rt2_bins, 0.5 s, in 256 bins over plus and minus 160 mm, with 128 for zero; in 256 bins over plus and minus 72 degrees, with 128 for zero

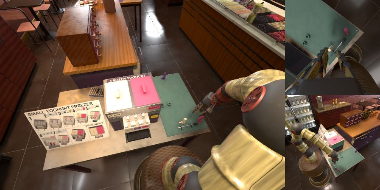R 326 -248 196, 15 12 -98, -78 -60 -19, 30. Base. Camera 44 174 888, 57 -12 -81, -21 -98 0

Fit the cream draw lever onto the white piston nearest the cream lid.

0 135 147 102 122 134 161 197 128 128 128
